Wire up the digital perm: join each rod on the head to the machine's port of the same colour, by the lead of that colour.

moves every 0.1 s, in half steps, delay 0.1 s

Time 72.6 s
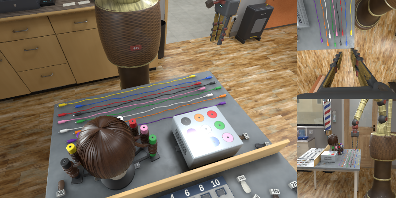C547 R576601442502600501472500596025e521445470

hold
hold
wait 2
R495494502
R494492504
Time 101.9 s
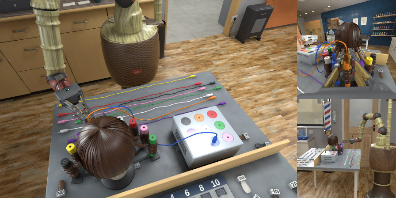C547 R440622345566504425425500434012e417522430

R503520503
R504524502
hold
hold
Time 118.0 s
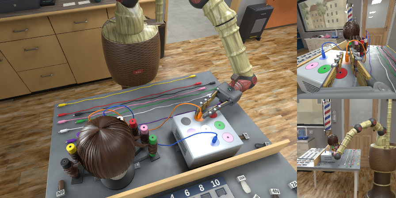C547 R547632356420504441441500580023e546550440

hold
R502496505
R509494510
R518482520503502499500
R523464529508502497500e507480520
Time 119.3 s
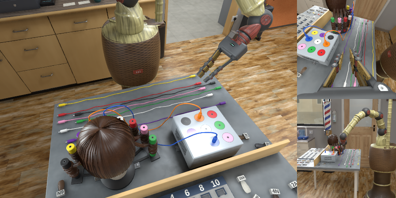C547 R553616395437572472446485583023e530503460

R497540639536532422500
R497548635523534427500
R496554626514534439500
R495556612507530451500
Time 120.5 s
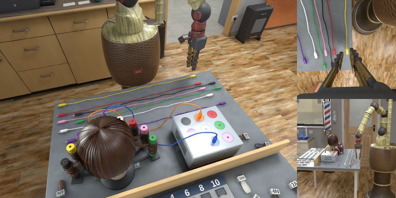C547 R553641445502600500472500596023e501486478

R497498501
hold
hold
R499510502
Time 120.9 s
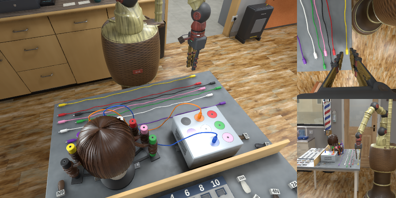C547 R553641445503600501472500596023e501486478

R499528502
R499548502
R500558504
R500554504
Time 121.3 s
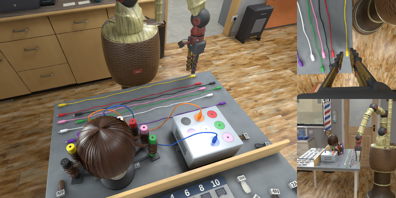C547 R554649445502600501472500596023e504489476

R499540502
R497526501
R499514502499500497477
R497508503
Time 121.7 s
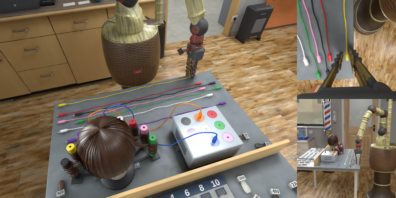C547 R554658445502600501472500596023e510495472

R497504501500500500500
hold
hold
hold
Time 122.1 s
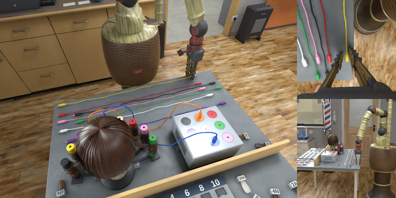C547 R554659445503600501472500596023e511496472

hold
hold
hold
hold
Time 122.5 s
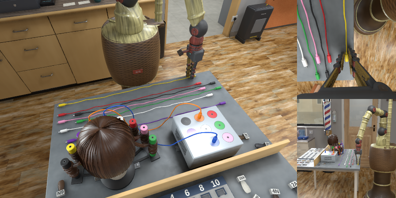C547 R554659445503600501472500596013e511496472

hold
hold
hold
hold
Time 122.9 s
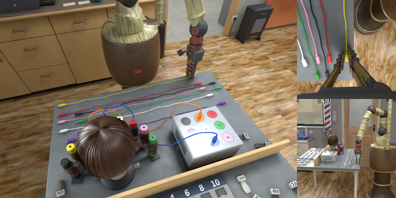C547 R554659445503600501472500596012e511496472

R497486501
R498472499500502500500
R496446490504510500500
R495424476508522501500
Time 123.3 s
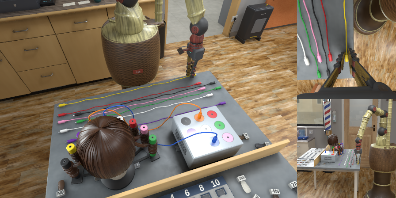C547 R554655445503600501473500596012e510495473

R493404449516544504500
R490400429525566508500
R489404411532582507500
R486416401536590506500
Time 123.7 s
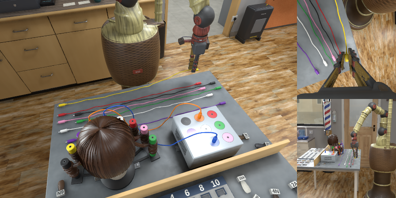C547 R552636434503599513509487599012e502487470

R484428401539594505500
R483436404542596504500
R482444406543596500500
R481448408545596497500
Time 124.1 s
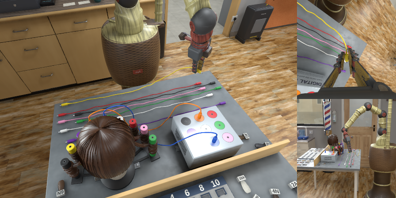C547 R550623413517592535568464564012e497486456

R481454410547594496500
R481458410549592492500
R481462410548592487500
R481464410548592483500
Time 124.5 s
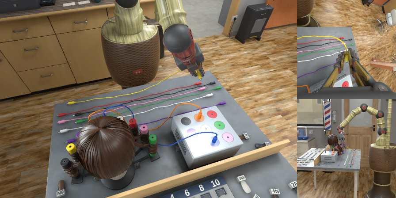C547 R546614394547577543586450494012e488490442

R481466410548592478500
R481470410547590474500
R480472406547590470500
R482476402547590465500
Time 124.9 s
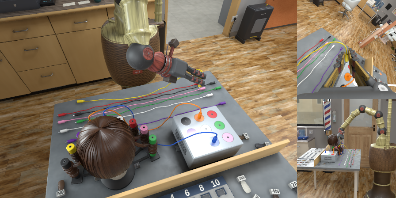C547 R542608375581555523553453429012e477494434

R482482397543588459500
R482488391538586455500
R481502382535584452500
R482518376531582450500
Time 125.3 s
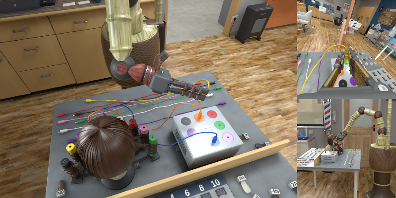C547 R539604353594527480488473405012e470499430

R485540384523570455500
R487558400515556463500
R490566429508538475500
R492566456503524486500
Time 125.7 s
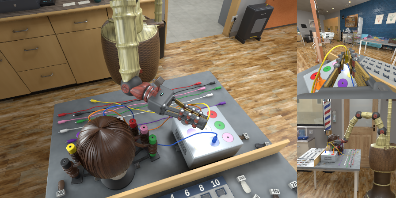C547 R536614330582506443443497418012e474514421

R496554479
R497542492
R496524498
R497512501
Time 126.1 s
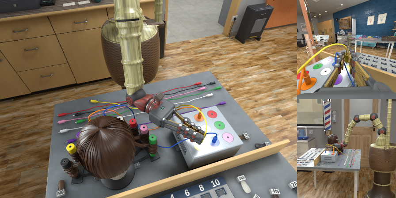C547 R536625326578504438438500422012e476526415

hold
hold
hold
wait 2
R499502502501500498500
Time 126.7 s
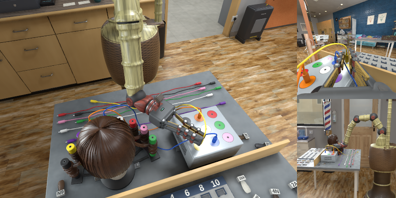C547 R536626326578504438437500422012e476528414

R500506504499500497500
R500512504497500497500
R500514504495500496500
R498516504
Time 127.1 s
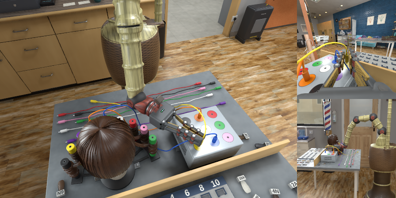C547 R536628326578502438438500422012e476530414

R498516504
R499514502
R499518502
R499520502
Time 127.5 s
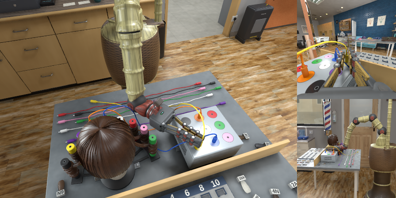C547 R536631327578500438438500422012e477534412

R499522502
hold
hold
hold
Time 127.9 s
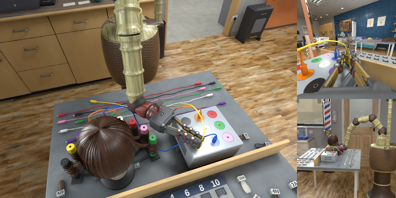C547 R536632327578499438438499422012e477537411

R499504502
R499498502
R499496502
R499494502
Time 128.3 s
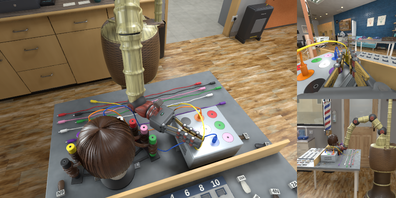C547 R536632326578500438438500422012e477536412

hold
hold
R497494501500500500510
hold
hold
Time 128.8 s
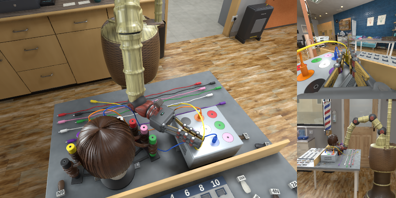C547 R536632326578501438438500422012e477535412

hold
hold
hold
R496498505
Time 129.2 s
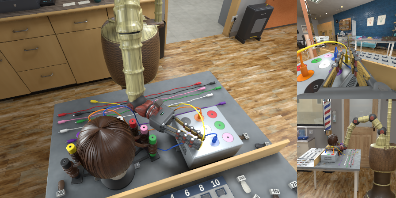C547 R536632326578501438438500422022e477535412

R489496511
R476484521e487490510
R466466529502498501500e476472522
R459442537506492507500
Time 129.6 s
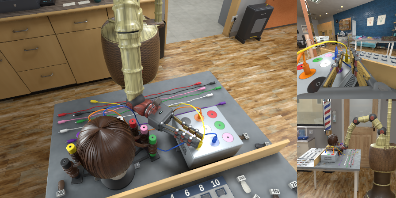C547 R534631328578501437437500422022e475533413

R450418544510484513500
R436408551514476519500
R420416563518470525500
R406436572519466532500
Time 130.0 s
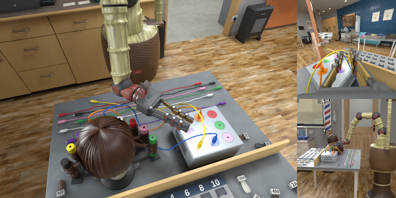C547 R524617337583511445445501416022e466515423

R395456576521462539500
R388476579522462546500
R383490580522462552500
R382500582520462558500
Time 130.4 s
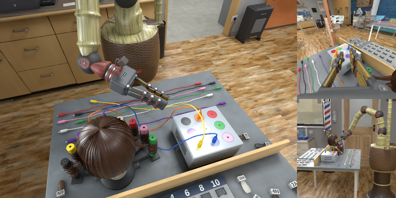C547 R503607353587540470466503406022e454495436

R382510582518462561500
R382518583512464565500
R382526582508466566500
R384532582501468565500
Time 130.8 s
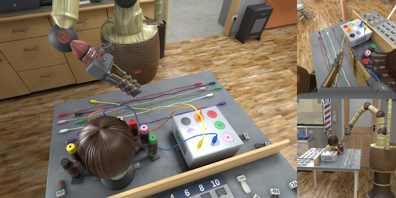C547 R478609370567574497489505401022e451483445

R387538581498470562500
R388542579494470558500
R388548577491472553500
R390552574490474546500
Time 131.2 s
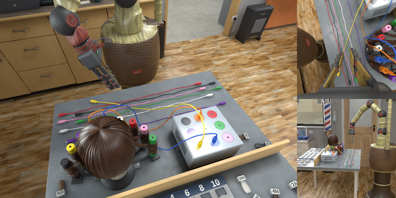C547 R455617387530595506509504400022e454477455

R395554567489478539500
R404556560490482529500
R417554550494486521500
R434550535497492514500
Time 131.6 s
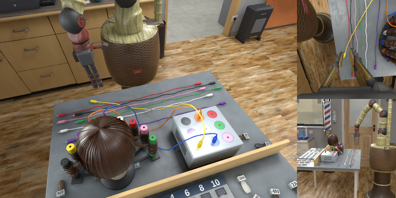C547 R433629401504600501524500403022e452477461

R452544523499496508500
R464536513
R476528505
R488518504
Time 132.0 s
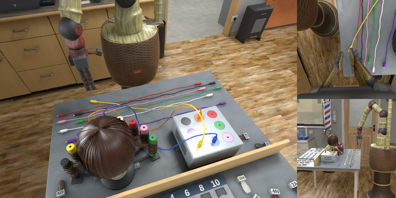C547 R422638406499600500527500404022e447481458

R495508502
R498500504499500502500
R501498503
hold
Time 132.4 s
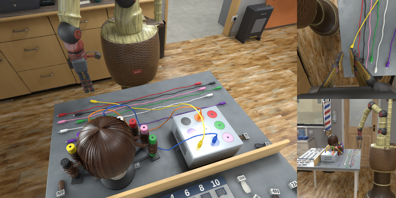C547 R420641406498600500527500404022e445482457

hold
hold
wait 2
R505496504
hold
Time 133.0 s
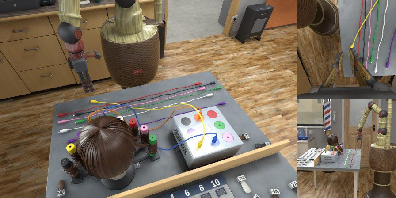C547 R420641406498600500527500404022e445482456

hold
hold
R506508496500512500500
R511518489500528500500
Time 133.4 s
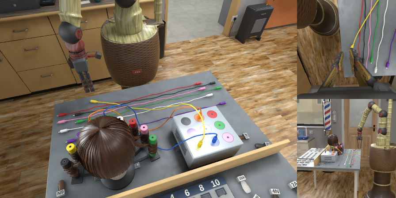C547 R421641407498600500527500404022e445482457

R519532480500544500500
R521538474498554499500
R522542479498550499500
R515538485500538500500
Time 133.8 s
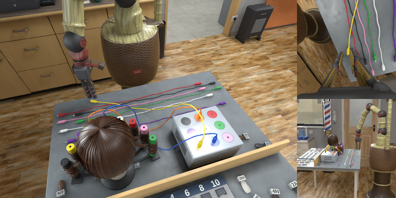C547 R424649402498600500494500400022e445487450

R509534493499520502500
R503528499
R501520503
R501514503498500499478
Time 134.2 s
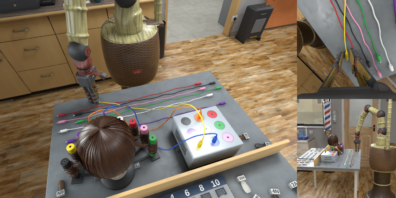C547 R426657400497600501482501402022e444493444

R501508503
R501504503
R501500503
hold
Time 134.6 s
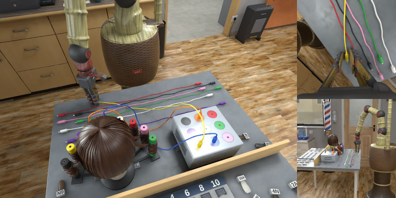C547 R426659400498600500481500402022e443494442

hold
hold
hold
hold
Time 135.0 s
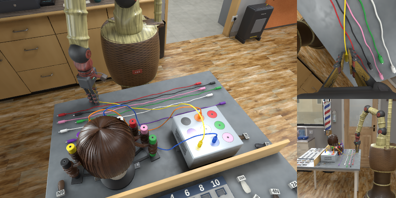C547 R426659400498600500482500402012e443494442

R501486503
R501472503
R499442502503504497500
R496414500506510490500
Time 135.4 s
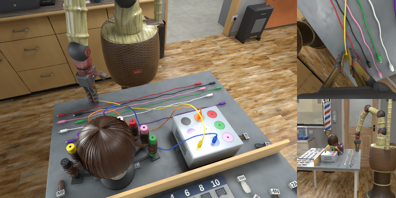C547 R426655400498600501481500402012e444493444

R491386490510516480500
R489374478514522471500
R487372453515528459500
R485378431511530446500
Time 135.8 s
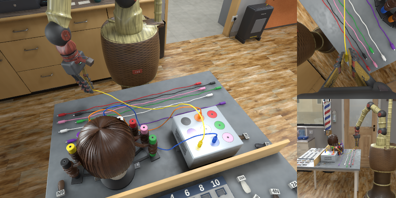C547 R424632397513599507469511405012e444483452

R484394407499532433500
R485410390486534423500
R486432375469534418500
R490448366453534418500
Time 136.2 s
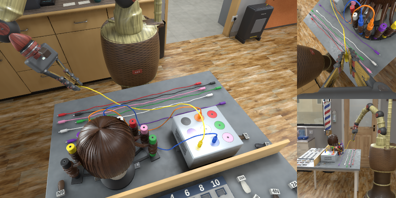C547 R420612377558581496458526413012e429487447

R497468360440536424500
R503486361434536434500
R510506366435534447500
R515520374441532459500
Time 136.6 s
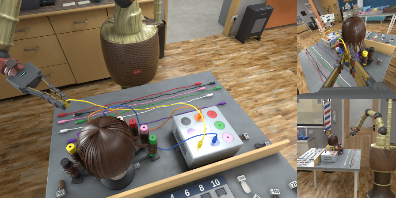C547 R420608348583535456449514415012e412506437

R520532394455524473500
R521534418470518483500
R521530444484510491500
R518524466
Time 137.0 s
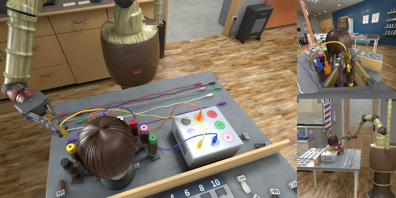C547 R423615327579505439439501421012e409528425

R511514483
R505506493
R503500499
R502498501500502500500
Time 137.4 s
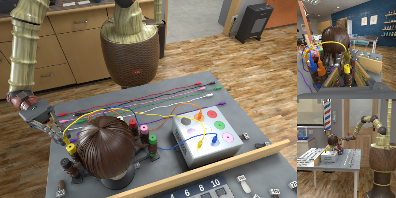C547 R425618323578504438438500422012e410533422

hold
hold
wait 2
R501502503
R501506503
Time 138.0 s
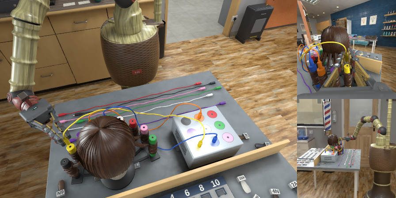C547 R425618323578504437437501422012e410533421

R499512502
R499512502
R501514503
R501512503499500502500
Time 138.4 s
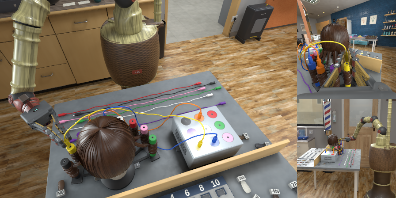C547 R425621323578504437437501422012e409536421

R501514503
R501518503
R501522503
R501522503
